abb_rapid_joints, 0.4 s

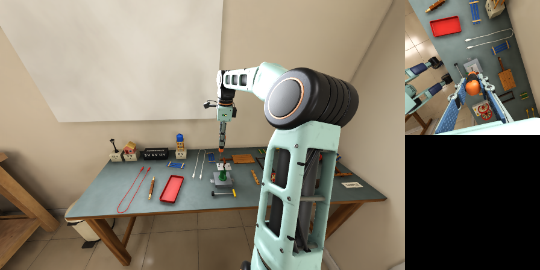R joints 34 24 36 78 -15 81 -71, 545 -78 303, 3 0 -100, 96 -29 3, 32. Torso joints 306. Base. Camera 9 119 666, 84 -16 -51, -18 -98 0
MoveAbsJ [34.0,24.3,36.5,78.0,-14.6,80.6,-71.3], vmax, fine, tool0;
g_MoveTo 32.1;
Set_torso [306.2];
Set_base [0.0,0.0,0.0];

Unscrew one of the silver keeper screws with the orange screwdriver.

MoveAbsJ [26.8,23.4,26.5,77.0,-11.0,81.1,-21.2], vmax, fine, tool0;
g_MoveTo 0.0;
Set_base [0.0,-0.2,0.0];
